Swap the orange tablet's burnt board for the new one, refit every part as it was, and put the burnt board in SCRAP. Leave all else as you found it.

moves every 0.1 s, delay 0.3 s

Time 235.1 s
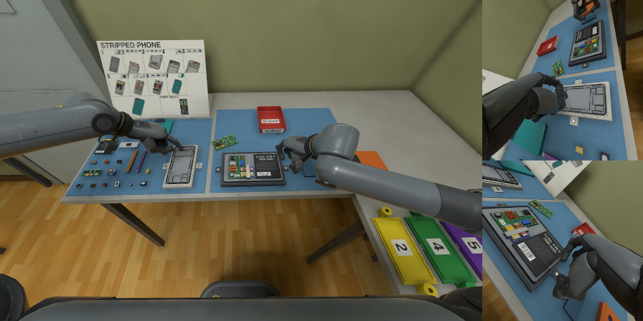C552 R537619345498600501459498591014t517524607i526566609m506544575r487540567e618569266 L433613347495600495421493439000t535423595i530390621m506460565r487462559e374536262 E500552

R541500506500482500500
R541501505500481500500
R541501505500481500500
R541502504500481500500
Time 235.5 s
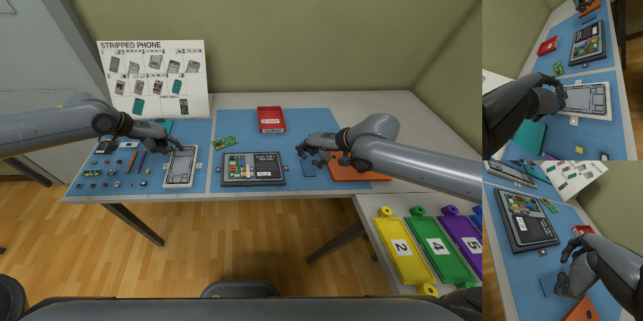C552 R555619347498600501435498576009t518528607i526564608m506544574r487540566e624552258 L433613347495600495421493439000t535423595i530390621m506460565r487462559e374536262 E500552

R540503504500481500500
R540503504500481500500
R539504504499481500500e498512511
R538506504499481500500
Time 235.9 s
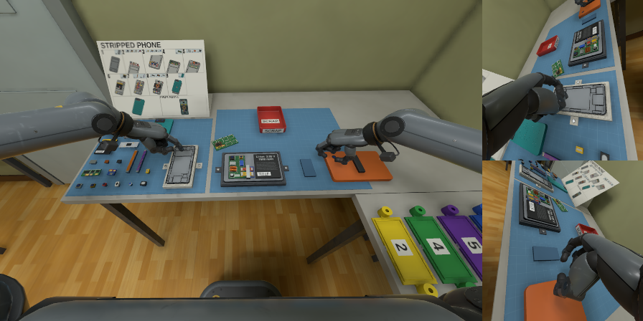C552 R573620350498600501417497555012t517526608i526566609m506544575r487540567e624547257 L433613347495600495421493439000t535423595i530390621m506460565r487462559e374536262 E500552

R537507504500481499500
R533510503500483499500
R523511502500488499500
R513511501500493500500
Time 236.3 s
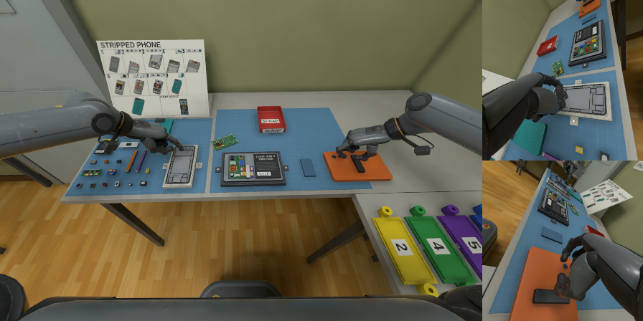C552 R588621352497600500406497533012t517526608i526566609m506544575r487540567e623552262 L433613347495600495421493439000t535423595i530390621m506460565r487462559e374536262 E500552

R506507501
R501502501500499499500
R499500500
hold
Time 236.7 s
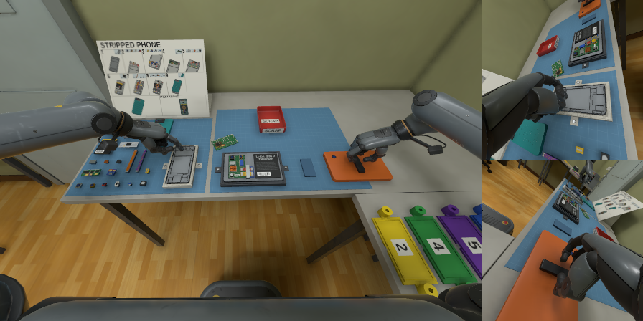C552 R599626353496600500401496514012t517526608i526566609m506544575r487540567e620559267 L433613347495600495421493439000t535423595i530390621m506460565r487462559e374536261 E500552

hold
R500503499
R501505499500501500500
R500505499
R500504499
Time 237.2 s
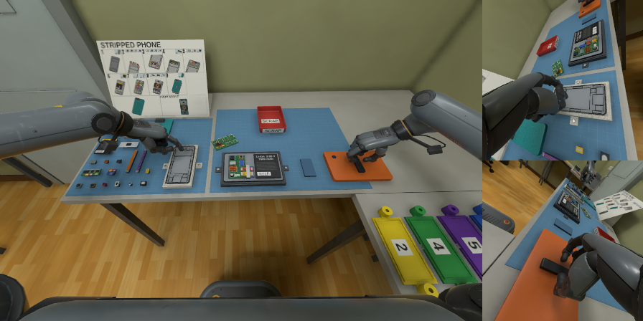C552 R599626353497600500401497513012t517526608i526566609m506544575r487540567e620559268 L433613347495600495421493439000t535423595i530390621m506460565r487462559e374536262 E500552

hold
R500501500
Rt500503500i500497500
Rt500505500i500495500
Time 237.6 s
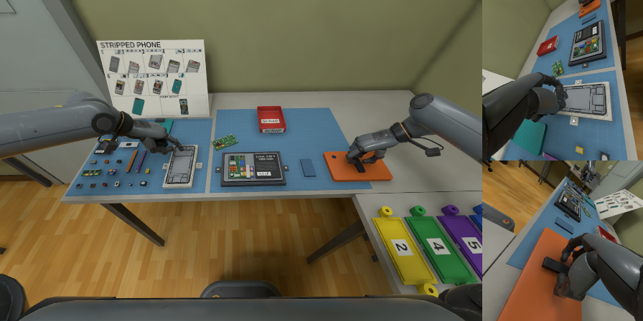C552 R599628352497600500401497514012t517526608i526566609m506544575r487540567e620560267 L433613347495600495421493439000t535423595i530390621m506460565r487462559e374536262 E500552

hold
Rt500499500i500499500
Rt501504498i500495497m500500499r500500499
Rt501510495i499490494m500500497r500500497
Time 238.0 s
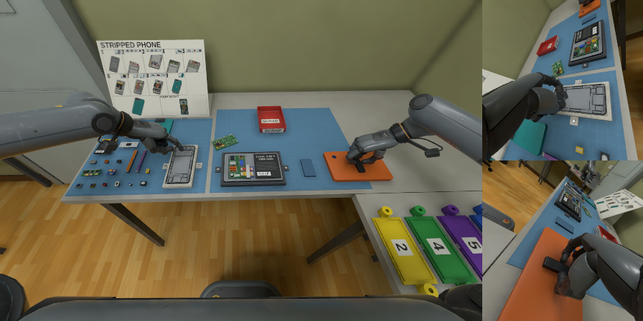C552 R599628353497600500401497514007t517529608i525563609m506544575r487540567e620560267 L433613347495600495421493439000t535423595i530390621m506460565r487462559e374536262 E500552

Rt502514494i499487493
Rm500500497r500500497
Rt502515494i499486493m500500497r500500497
Rm500500497r500500497
Rt502515493i499485492m500500497r500500497
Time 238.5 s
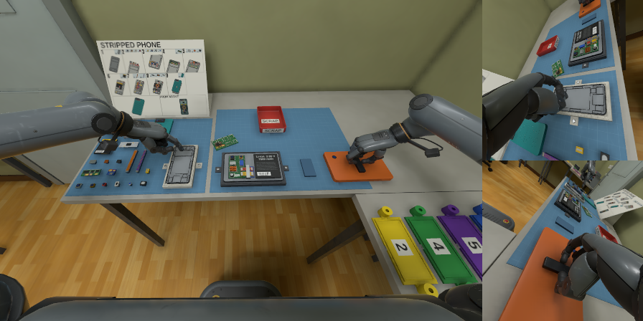C552 R599628353497600500401497514007t517530607i525562609m506544572r487540564e620560267 L433613347495600495421493439000t535423595i530390621m506460565r487462559e374536262 E500552

R500500500m500500497r500500497
R500498500
R500496500t503515493m500500497r500501498
R500493500
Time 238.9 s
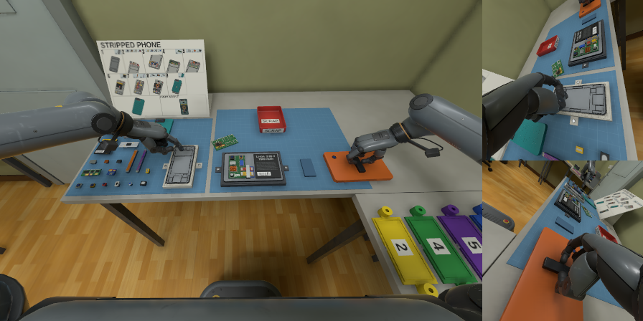C552 R599628353497600500401497514006t517530608i525562609m506544569r487540561e620560267 L433613347495600495421493439000t535423595i530390621m506460565r487462559e374536262 E500552

R500490500
R500489500m500501498r500501499
R500489500
R500493500
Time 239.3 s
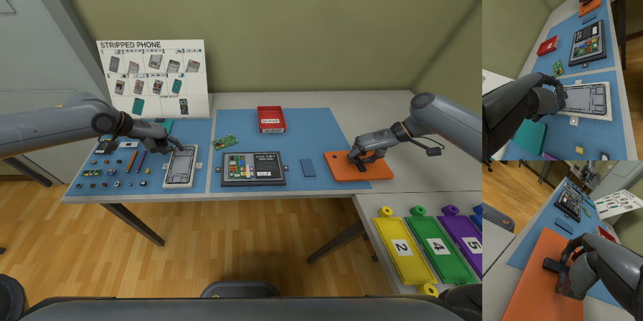C552 R599627352498600500401497514006t517530608i525562609m506544565r487541558e620559267 L433613347495600495421493439000t535423595i530390621m506460565r487462559e374536261 E500552

hold
hold
R493494500
R484488500
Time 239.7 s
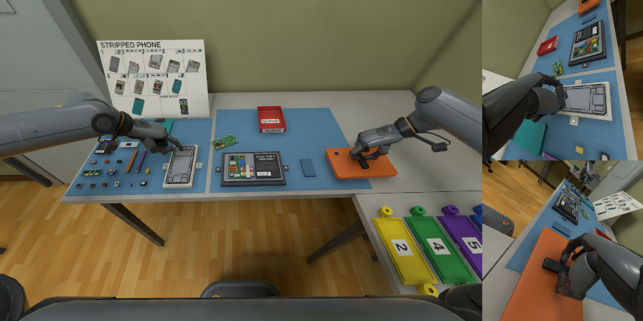C552 R600623352498600500401497514007t517530608i525562609m506545563r487542557e620558267 L433613347495600495421493439000t535423595i530390621m506460565r487462559e374536262 E500552

R471485499
R458486498e501491499
R450489498500501501500e501492499
R447492498 Le501497501
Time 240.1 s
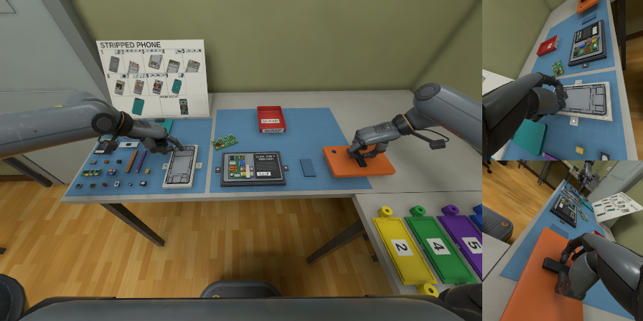C552 R596620352498600500401497514007t517530608i525562609m506545563r487542557e621557266 L433613347495600495421493439000t535423595i530390621m506460565r487462559e374536261 E500552

R445495498
R445496498501500501500
R445497498
R445497498501501501500
